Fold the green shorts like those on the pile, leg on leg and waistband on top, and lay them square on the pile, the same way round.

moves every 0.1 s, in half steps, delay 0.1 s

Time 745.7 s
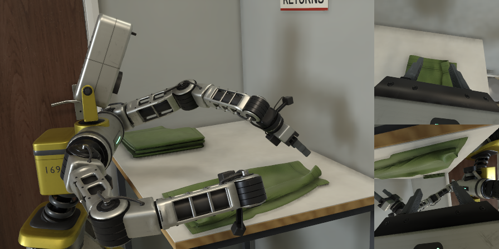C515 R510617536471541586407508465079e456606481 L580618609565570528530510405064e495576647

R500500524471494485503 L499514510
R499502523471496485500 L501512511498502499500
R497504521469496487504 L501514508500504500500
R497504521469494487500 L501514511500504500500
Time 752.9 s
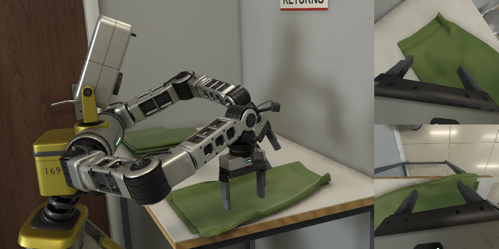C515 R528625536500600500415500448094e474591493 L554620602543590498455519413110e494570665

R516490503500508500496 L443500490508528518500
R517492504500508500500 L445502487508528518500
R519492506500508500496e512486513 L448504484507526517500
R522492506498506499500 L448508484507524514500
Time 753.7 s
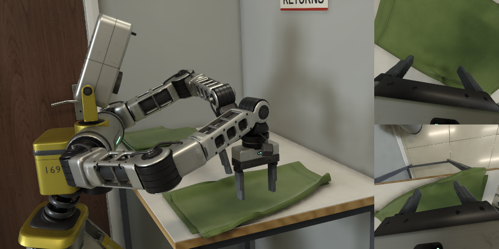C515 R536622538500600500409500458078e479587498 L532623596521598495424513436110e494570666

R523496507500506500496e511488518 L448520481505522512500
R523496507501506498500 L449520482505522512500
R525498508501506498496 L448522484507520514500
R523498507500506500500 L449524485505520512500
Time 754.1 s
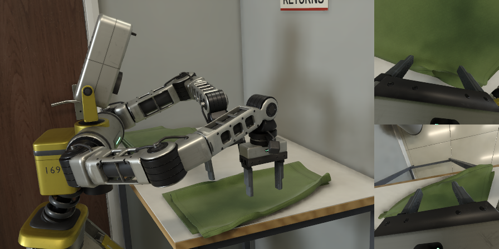C515 R542621540500600501407500462070e483585503 L519628592510599497413507452110e495572663

R522498506498506499500 L451524484505520512500
R522500506498504499500 L452524485505518512500
R519500506500504500500 L456524486504516511500
R510500504 L472514492502510507500
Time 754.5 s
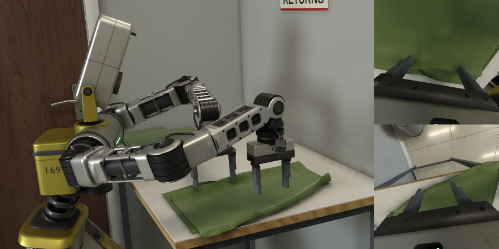C515 R546621541500600500406500465070e485585507 L510632589502600500407502463110e496574660

L490504496502504501500
hold
L502500501500500500500
hold
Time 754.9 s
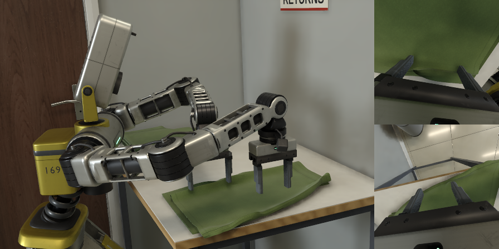C515 R547621541500600500406500466070e486585508 L508634588500600500406500466110e496575659

hold
L504512493
L506522487
L505524485
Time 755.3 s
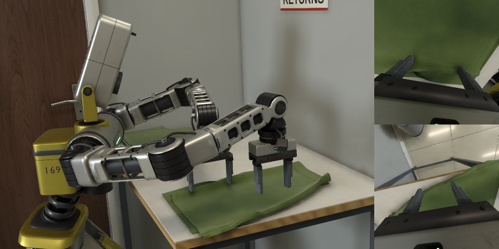C515 R547621541500600500406500466070e486585508 L508635587500600500406500466110e496576658

L503518487
L502514491
L502510494
hold
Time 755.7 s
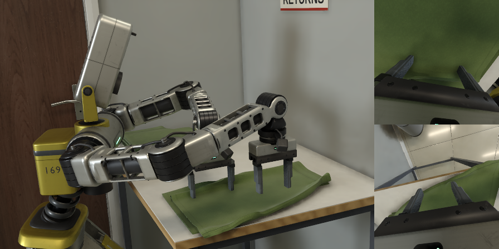C515 R547621541500600500406500466070e486585508 L509639585500600500406500466110e497578656

hold
hold
L500502500
L500504500
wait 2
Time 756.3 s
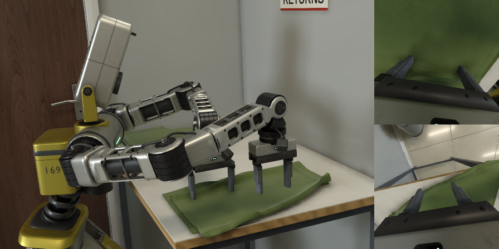C515 R547621541500600500406500466070e486585508 L509639584500600500406500466110e497579655

L499502502
L496502505
L496502507
L495502509
L492502512
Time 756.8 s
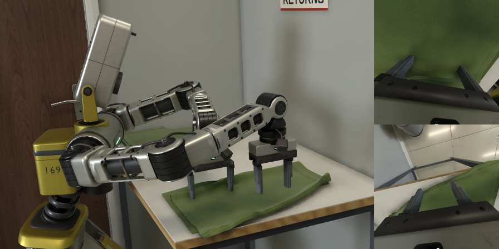C515 R547621541500600500406500466070e486585508 L508639585500600500406500466110e497578656

L492502512
L492502512
L492502512
L492502512
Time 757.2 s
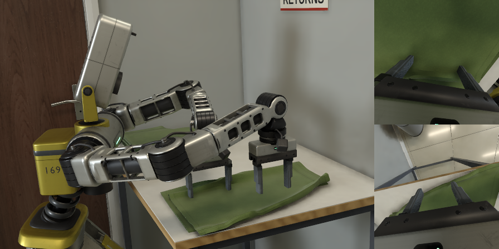C515 R547621541500600500406500466070e486585508 L507639588500600500406500466110e497578659

L492502512
L494502510
L495502509
hold
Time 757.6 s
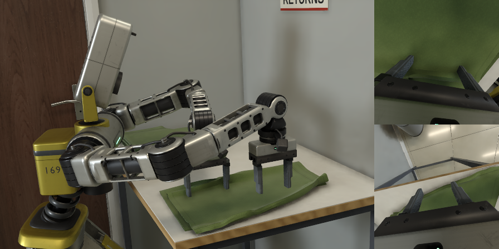C515 R547621541500600500406500466070e486585508 L505639590500600500406500466110e497578661

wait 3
L499500502
L500498503
L498496509
L493498515
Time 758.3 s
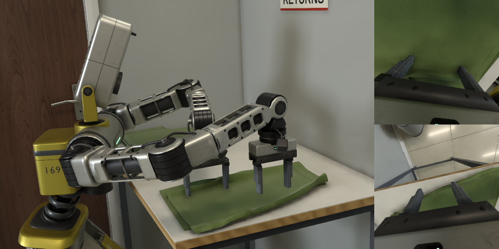C515 R547621541500600500406500466070e486585508 L505639590500600500406500466110e497578662

L490500518
L490500518e496490517
L491500519
L491500519
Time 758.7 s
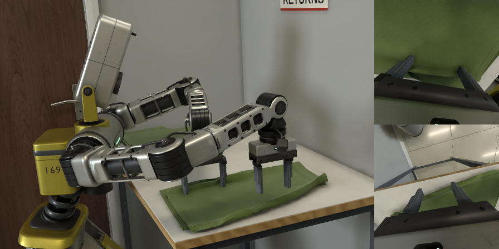C515 R547621541500600500406500466070e486585508 L503639594500600500406500466110e496576665

L491500519
L491500519
L491500516
L493500515
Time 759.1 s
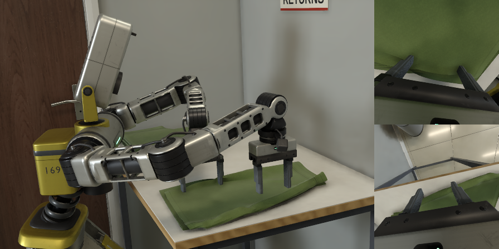C515 R547621541500600500406500466070e486585508 L501639598500600500406500466110e495576669

L495500512
L498500509
L499500504
hold
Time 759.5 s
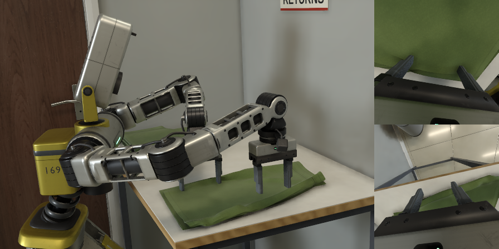C515 R547621541500600500406500466070e486585508 L500639600500600500406500466110e495576672

hold
R499502504 L500494500
R498502509 L500486500
R494504513500502500500 L502480501
R493504515 L503478503
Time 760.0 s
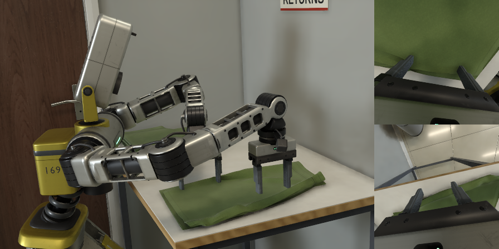C515 R547621542500600500406500466070e486585508 L500637600500600500406500466110e495575672

R491506516500502500500 L504480501
R490506521500502500500 L506480502500500500494
R489506522500502500500 L509482505
R488506524500502500500 L510484506500502500493
